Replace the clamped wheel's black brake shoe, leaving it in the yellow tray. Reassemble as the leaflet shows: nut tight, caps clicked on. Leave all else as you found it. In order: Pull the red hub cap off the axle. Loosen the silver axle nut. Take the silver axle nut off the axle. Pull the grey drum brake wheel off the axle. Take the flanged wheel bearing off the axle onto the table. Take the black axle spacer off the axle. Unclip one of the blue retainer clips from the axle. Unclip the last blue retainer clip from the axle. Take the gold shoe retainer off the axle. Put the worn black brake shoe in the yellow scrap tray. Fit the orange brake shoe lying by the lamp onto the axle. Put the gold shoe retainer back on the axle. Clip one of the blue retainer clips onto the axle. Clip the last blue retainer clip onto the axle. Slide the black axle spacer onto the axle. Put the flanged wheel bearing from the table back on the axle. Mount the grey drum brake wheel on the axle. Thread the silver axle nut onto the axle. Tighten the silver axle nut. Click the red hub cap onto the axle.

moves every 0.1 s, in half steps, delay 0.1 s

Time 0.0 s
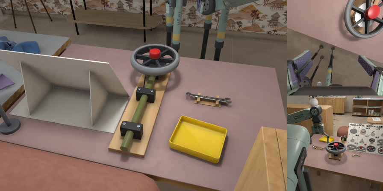C541 R534603501500600500401500488120e619573497

hold
B505498498
B515492492
B525486487
B528485486
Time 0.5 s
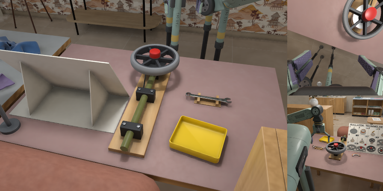C541 R532602498500600500401500489120e617573494

B518490492
hold
hold
hold
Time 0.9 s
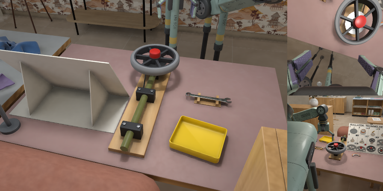C541 R526602492500600500400500491120e610573485

hold
hold
hold
R485506481500506500460
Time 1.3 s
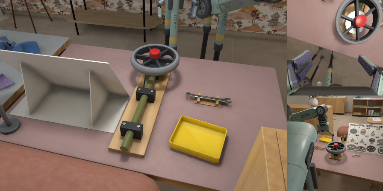C541 R526603492500600500400500491120e610573485

R467512457500514500460
R450522437500522500460
R438530423500528500460
R434536416498530501466
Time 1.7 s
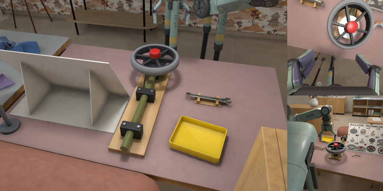C541 R518606482500600500400500503106e604575480

R439536420498528501500
R447530432498524501500
R459522448498518501500
R474512467497510502500
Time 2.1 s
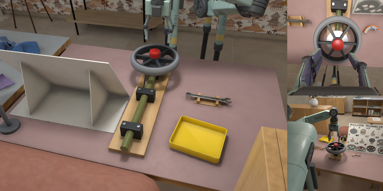C541 R505613466500600501403500524076e590583472

R489506483497506502500
R496502493
hold
hold
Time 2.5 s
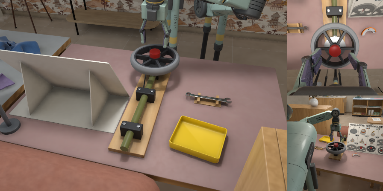C541 R504614464500600500403500526076e588584471

hold
R502518503499500498486
R503536505
R502544503
R501542502
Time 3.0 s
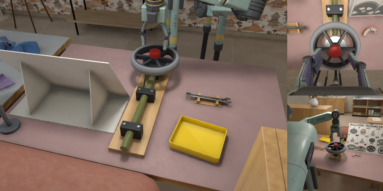C541 R504618464501600499403501526070e589585471

R501536502
R500526500500500500460
R500514500501500502460
R500508500501500502460
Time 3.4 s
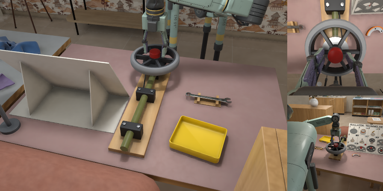C541 R504626464500600499404501526056e591589470

R500502500500500500460
R500500500499500498460
R502500499500498500490
R502500499500498500490
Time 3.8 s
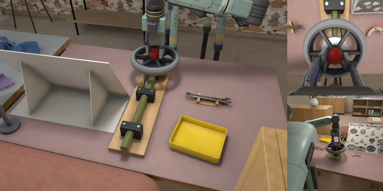C541 R504626464500600499403500526043e591589470

R502500499502500499490
hold
hold
hold
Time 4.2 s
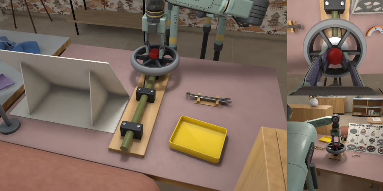C541 R504626464500600500403500526042e591590470

R500484500
R500464500
R499438503
R494434509
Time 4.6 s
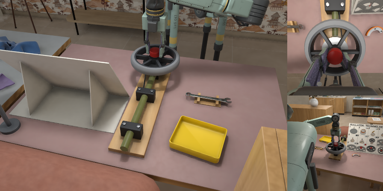C541 R504623464500600500403500526042e590588470

R477450524500504500500
R459468543500506500500
R445492562499508498500
R437510572500508500500
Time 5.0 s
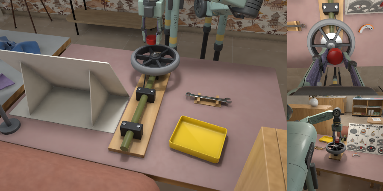C541 R500612469500600500404500528042e584582471

R435530576500508500500
R437542572501508502500
R442554566501508502500e448506498
R448564560501508502500e452514495
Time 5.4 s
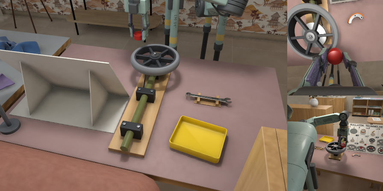C541 R485619486501600500406501534042e568581471

R455576553501508502500
R460586545501508502500
R470590534501508502500
R477596527500508500500
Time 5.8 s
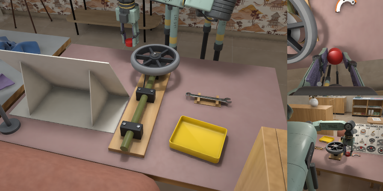C541 R476633496501600500408501539042e561585469

R486590516500506500500
R494578509499506503500
R498556504499504503500
R499536503
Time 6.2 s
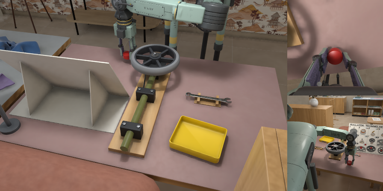C541 R473653500500600500410500544042e556595467

R500518500
R502508499500500500520
hold
hold
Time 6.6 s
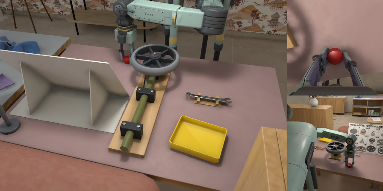C541 R473657500500600500410500544044e556596467

hold
hold
hold
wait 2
R500474500
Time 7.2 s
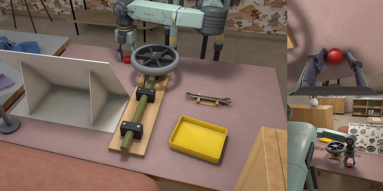C541 R473657500500600500410500545062e556596467

R499444498500502500500
R504418495500506500500
R510402489502510499464
R523402476502512499500
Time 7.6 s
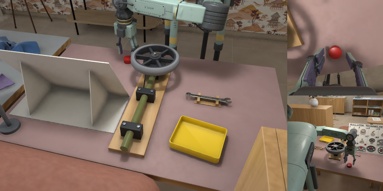C541 R473646500500600500411500546062e557591468

R533408462500512500500
R547420444500512500500
R558438434500512500500
R565456424499512498500
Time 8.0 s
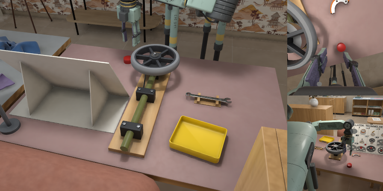C541 R479627493500600500416500554043e565585469

R567472423499512498500
R571484418501512497500e570508502
R571492418501512497500e574490512
R558496431500510500500e562486515
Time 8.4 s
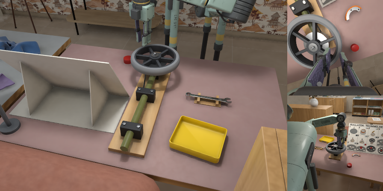C541 R494620476500600500421500561026e580586469

R542498451498506501500
R526502471499504498500
R514502484
hold
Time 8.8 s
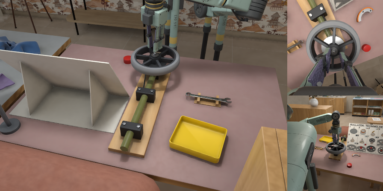C541 R504619465500600500425500566026e590585471

hold
R500500500
hold
R500502500500496500496
R500506500500476500500
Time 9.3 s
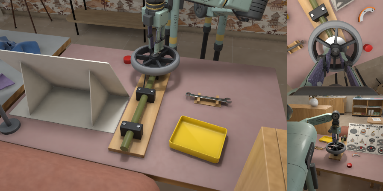C541 R504619464500600500424500565026e590585471

R498512501500452500500
R498516501498440501500
R500518500500438500500
R500518500500460500500
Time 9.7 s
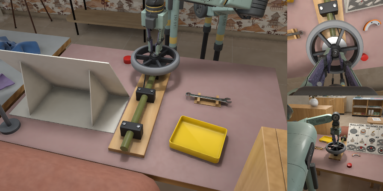C541 R504622464500600500407501536022e591583472

R500518500
R500512500
R500506500501502502478
hold
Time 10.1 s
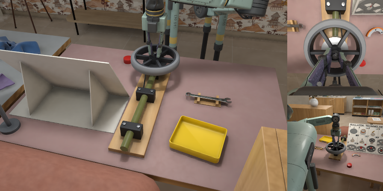C541 R504625464500600500403500524021e592583472

R500500500500500500500
R500500500
hold
hold
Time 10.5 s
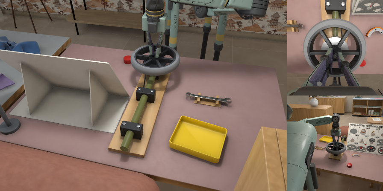C541 R504626464500600500403500524013e592583472

hold
hold
hold
hold
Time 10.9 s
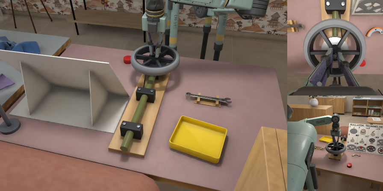C541 R504626464500600500403500524012e592583472

R498500501500476500500
R498500501500452500500
R498500501500440500500
R498500501500440500500
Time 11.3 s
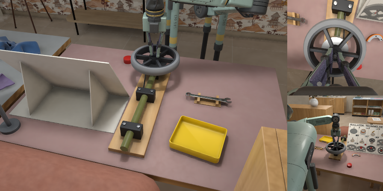C541 R504626464501600500400501499012e592580473

R498500501501446502500
R498500501501458502500e502494503
R498500501500476500500
hold
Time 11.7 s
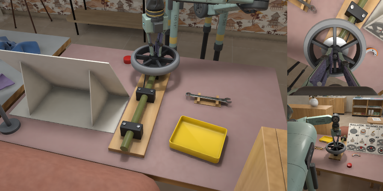C541 R504626464500600500404500471012e593578474

hold
R497500499501454502500e500516493
R497500499499408503500e501506497
R497500499498388501500e501504497
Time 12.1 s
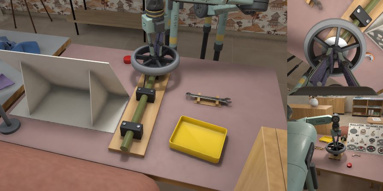C541 R504626464501600500414501449012e592579474

R497500499498388501500e501496502
R497500499500386500500e500502500
R497500499498386501500e502494503
R498500497498388501500e502502499
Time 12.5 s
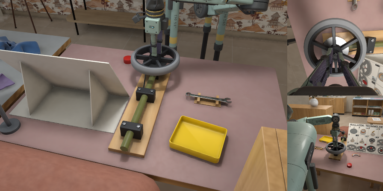C541 R504625465501600500479501402012e592579474

R498500497498384501500e502502499
R498500497498386501500e502506499
R498500497498384501500e502496503
R498500497498386501500e503500501
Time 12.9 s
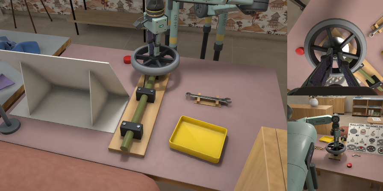C541 R504625465501600501558500419012e592579474

R498500497498386501500e504496502
R500500496498388501500e503500501
R500500496498388501500e501506497
R500500496497386499500e500500500
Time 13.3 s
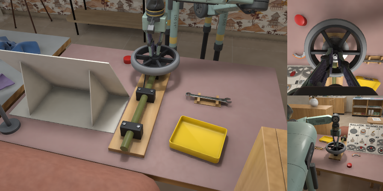C541 R504625465500600501599500488012e593579474

R500500496497386499500e500498500
R501500497497384499500e499494503
R501500497500386500500e501498502
R501500497500402500500e500502500
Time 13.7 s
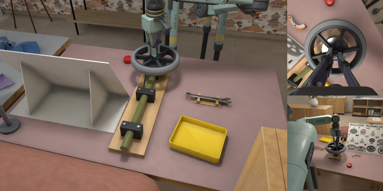C541 R504625465500600500569500572012e593579474

R501500497499426498500
R501500497499458498500
R503500498500484500500
hold
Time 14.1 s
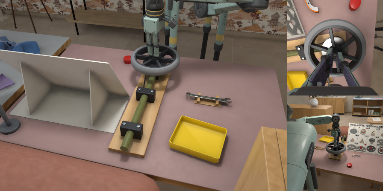C541 R504625465500600500541500591012e592578475

hold
R502500499499500498510
hold
hold
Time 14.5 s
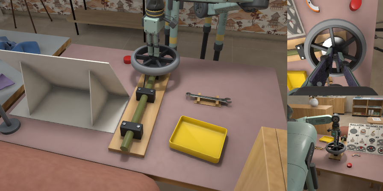C541 R504625465500600500540500592019e593577475

hold
R500500500500508500500
R500500500500546500500
R500500500500588500500e497540481
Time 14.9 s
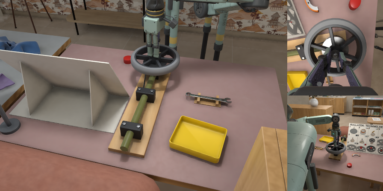C541 R504625465500600500546500589022e593577475

R500500500500608500500
R501502497500610500500
R500500500500614500500
R500500500500614500500e497512495
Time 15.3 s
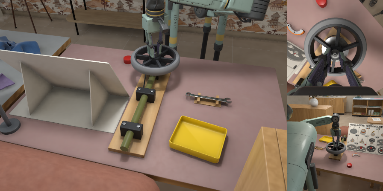C541 R504625464500600500595500532022e592586471

R500500500500614500500e497500499
R499500498500612500500e501494502
R499500498500612500500
R500500500500612500500e501498502
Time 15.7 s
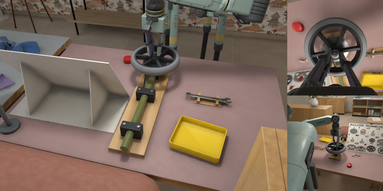C541 R504625464500600500581500441022e591588470

R500502500500612500500
R500500500500614500500e502492503
R499500498500612500500
R500500500500612500500e500498500
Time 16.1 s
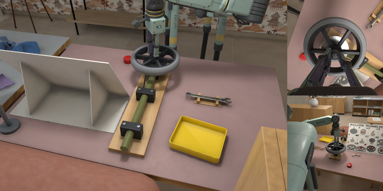C541 R504625464500600500522500403022e591588470

R500500500500614500500e500500500
R500500500500614500500e502492503
R498500501500612500500e500500500
R500500500500614500500e501496502
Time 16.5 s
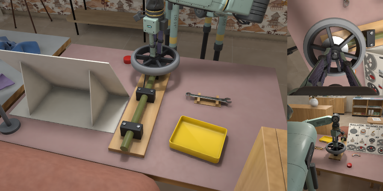C541 R504625464500600500443500418022e591587470

R500500500500612500500e500500500
R500500500500612500500e499506498
R498500501500614500500e500500500
R500500500500614500500e500500500
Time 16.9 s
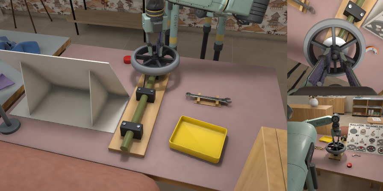C541 R504625464500600500400500496022e591588470

R501500502500614500500e501494502
R501500502500610500500
R500500500500596500500e500500500
R500500500500574500478e500488504
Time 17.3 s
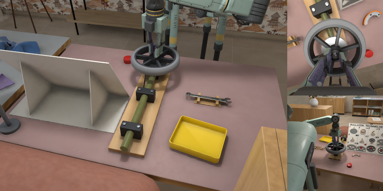C541 R504625465500600500427500568022e591588470

R500500500500540500500
R500500500500514500500
hold
hold
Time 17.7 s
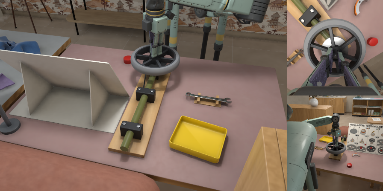C541 R504625465500600500441500581013e591587470

hold
hold
hold
R500500500500492500500
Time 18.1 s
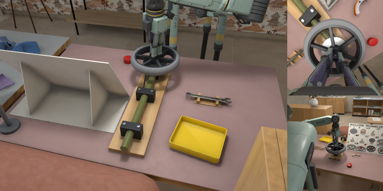C541 R504625465500600500441500580012e591587470

R500500500500454500500
R500500500500412500500
R499500498500392500500e506456520
R499500498500388500500
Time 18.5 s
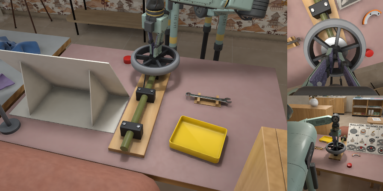C541 R504625465500600500412500548012e592584472

R499500498500388500500e503484508
R499500498500388500500e500498500
R499500498500386500500e499504498
R499500498500388500500e498508497
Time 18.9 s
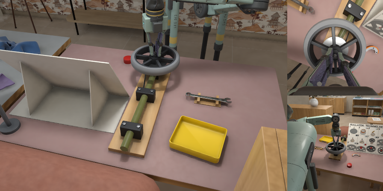C541 R504625465500600500405500469012e592579474

R499500498500386500500e499504498
R499500498500386500500e499500498
R499500498500388500500e501496502
R499500498500388500500e500500500
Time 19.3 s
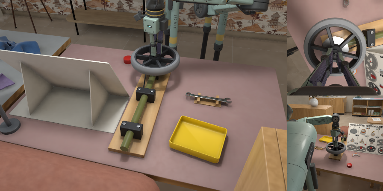C541 R504625465500600500459500409012e593579474

R499500498500386500500e498498501
R498500497500390500500e498506497
R498500497500386500500e498498501
R498500497497388499500e499502498
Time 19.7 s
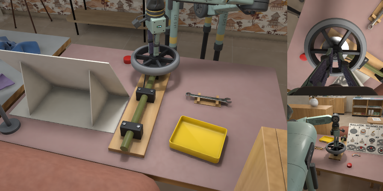C541 R504625465500600501541501409012e593579474

R499500498497388499500e501496502
R500500496498386501500e500502500
R501500497500386500500e500500500
R501500497499386498500e499504498
